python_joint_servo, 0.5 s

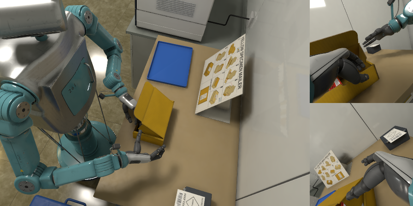R joints 11 31 -15 113 59 -37 69, 500 -119 1004, 19 97 -16, 94 -23 -24, 96, tips 15 -12 123, 21 106 124, 4 106 125. L joints 20 29 -62 127 -19 -53 73, 386 -19 929, 32 -51 -80, -87 17 -45, 22, tips 15 -28 124, 21 -66 126, 4 -66 125. Torso joints 345. Base. Camera 546 -470 1843, -8 54 -84, 96 26 7
right.servo_j([0.191, 0.534, -0.260, 1.980, 1.030, -0.649, 1.213])
right.gripper.move(0.096)
right.move_thumb(0.015, -0.012, 0.123)
right.move_index(0.021, 0.106, 0.124)
right.move_middle(0.004, 0.106, 0.125)
left.servo_j([0.350, 0.513, -1.087, 2.222, -0.329, -0.917, 1.276])
left.gripper.move(0.022)
left.move_thumb(0.015, -0.028, 0.124)
left.move_index(0.021, -0.066, 0.126)
left.move_middle(0.004, -0.066, 0.125)
torso.move(0.345)
base.move(0.000, 0.000, 0.000)

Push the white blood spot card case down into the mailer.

right.servo_j([0.190, 0.534, -0.260, 1.979, 1.032, -0.647, 1.210])
right.move_thumb(0.015, -0.013, 0.123)
left.servo_j([0.370, 0.293, -1.074, 2.104, -0.269, -1.290, 1.205])
left.gripper.move(0.023)
left.move_thumb(0.015, -0.028, 0.125)
left.move_index(0.021, -0.066, 0.125)
